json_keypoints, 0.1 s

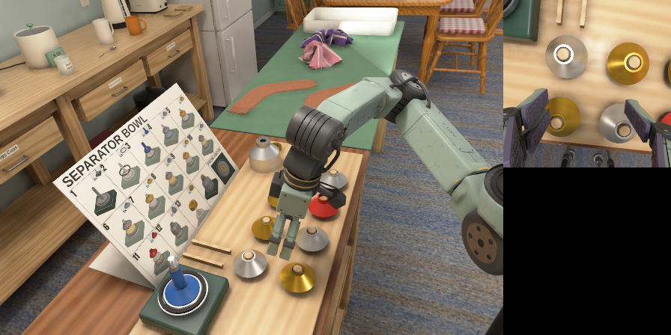R 604 72 100, 23 3 -97, 13 -99 0, 90. Base. Camera 418 532 648, 37 -70 -61, -91 -40 -9
{"arm": {"points": [576.1, 68.3, 216.6, 596.3, 126.6, 99.9, 610.7, 17.7, 99.7]}, "base": [0.0, 0.0, 0.000]}

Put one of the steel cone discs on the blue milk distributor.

{"arm": {"points": [557.0, 29.6, 195.2, 573.0, 85.4, 76.7, 579.7, -24.2, 76.9]}}
